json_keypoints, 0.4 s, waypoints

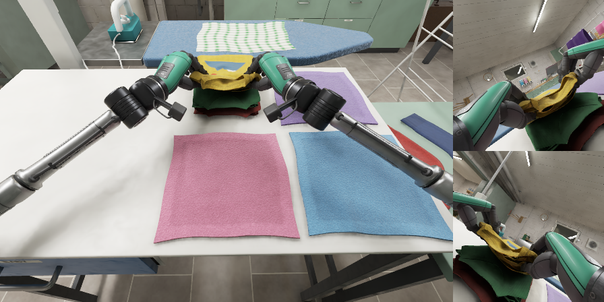R 644 -58 979, 62 47 -63, 60 23 77, 4, tips 14 34 126, 22 51 126, 3 53 127, -13 48 122, -28 49 110. L 649 62 979, 63 -47 -63, -59 24 -77, 3, tips 15 -34 125, 21 -54 127, 1 -51 126, -12 -47 122, -28 -49 109. Base. Head 0 42. Camera 141 0 1283, 65 0 -76, 0 -100 0
{"right": {"points": [569.3, -114.0, 1053.8, 637.0, -60.9, 969.4, 651.3, -55.3, 987.7], "thumb": [14.2, 33.6, 125.9], "index": [21.9, 51.5, 126.0], "middle": [2.6, 53.3, 127.1], "ring": [-13.2, 48.2, 122.0], "little": [-28.0, 49.0, 109.5]}, "left": {"points": [573.8, 117.7, 1053.9, 641.9, 64.7, 969.7, 655.8, 59.0, 987.8], "thumb": [14.7, -34.4, 125.2], "index": [20.8, -54.3, 126.8], "middle": [1.1, -51.5, 126.4], "ring": [-12.2, -46.7, 122.0], "little": [-27.7, -48.9, 109.3]}, "base": [0.0, 0.0, 0.000], "head": [-0.002, 0.734]}

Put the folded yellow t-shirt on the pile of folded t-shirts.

{"right": {"points": [565.5, -114.5, 1047.3, 634.7, -60.1, 965.2, 646.5, -55.4, 980.6], "thumb": [20.2, 79.9, 101.7], "index": [17.8, 26.3, 114.0], "middle": [5.2, 38.5, 119.5], "ring": [-12.7, 46.4, 121.2], "little": [-27.8, 49.8, 109.5]}, "left": {"points": [569.3, 117.7, 1048.1, 638.7, 63.8, 965.8, 650.5, 59.0, 981.3], "thumb": [20.4, -76.6, 102.9], "index": [18.8, -26.9, 113.9], "middle": [5.1, -38.8, 119.5], "ring": [-12.2, -46.6, 122.0], "little": [-27.9, -49.1, 109.2]}, "base": [0.1, -0.1, 0.000]}
